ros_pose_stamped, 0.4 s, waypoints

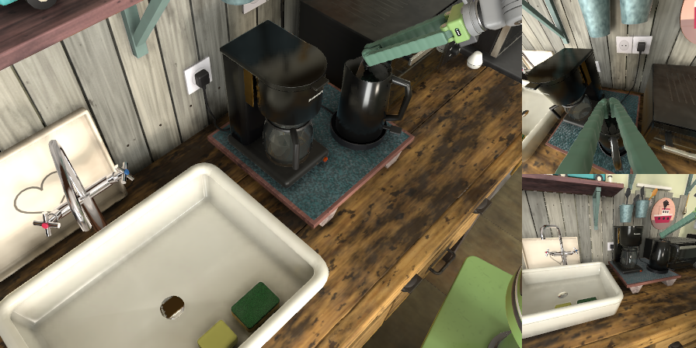R 706 -165 260, 77 16 -62, 21 -98 0, 0. Camera 393 702 966, 37 -49 -79, -81 -58 -2
pose: {position: {x: 0.7063, y: -0.1649, z: 0.2605}, orientation: {x: -0.894, y: -0.095, z: -0.435, w: 0.046}}
gripper: {position: 0.0000}

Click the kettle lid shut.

pose: {position: {x: 0.7087, y: -0.1646, z: 0.2434}, orientation: {x: -0.894, y: -0.095, z: -0.436, w: 0.045}}
